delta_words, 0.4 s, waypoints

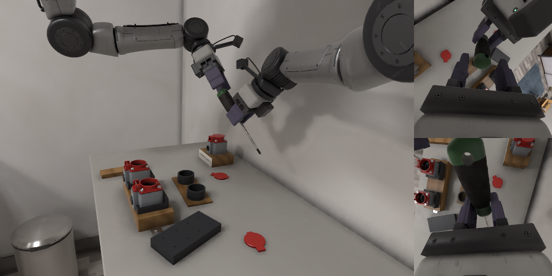R 88 147 673, -48 75 46, 69 0 72, 27. L 40 72 722, 45 76 -48, -34 -35 -87, 48. Base. Camera 372, 1 30 95, 100 -4 0

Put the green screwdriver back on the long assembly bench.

R right 0 tipaway 0 close 27 L left 6 up 9 away 6 tipaway 0 B500500500
